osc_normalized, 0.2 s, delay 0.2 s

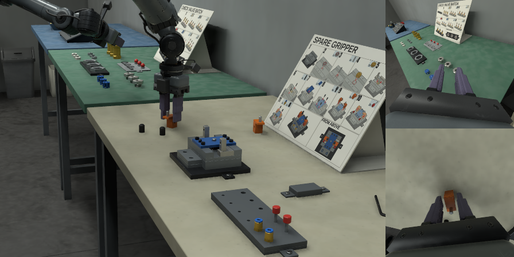R 553 0 34, 0 1 -100, 53 -85 -1, 35. L 496 477 190, 57 72 -38, 66 -69 -32, 29. Base. Camera 91 -1489 455, 32 90 -28, 94 -33 2

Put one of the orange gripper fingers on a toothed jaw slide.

[0.000, 0.000, 0.000, 0.000, 0.000, 0.000, 1.00, 0.000, 0.000, 0.000, 0.000, 0.000, 0.000, 0.39, 0.000, 0.000, 0.000]
